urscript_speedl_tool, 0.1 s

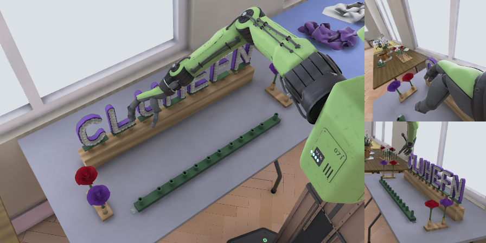R -135 988 775, -21 74 -64, -95 1 32, 68, tips 15 5 124, 21 88 125, 4 88 125, -12 89 122. Base. Camera 2055, 1 79 62, 100 -1 0

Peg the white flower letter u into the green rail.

speedl(in_tool([-0.024, 0.061, -0.061, -0.13, 0.00, 0.13]), a=5)
rq_move(74)
set_thumb([0.000, 0.000, 0.000])
set_index([0.000, 0.000, 0.000])
set_middle([0.000, 0.000, 0.000])
set_ring([0.000, 0.000, 0.000])
set_base([0.000, 0.000, -0.01])
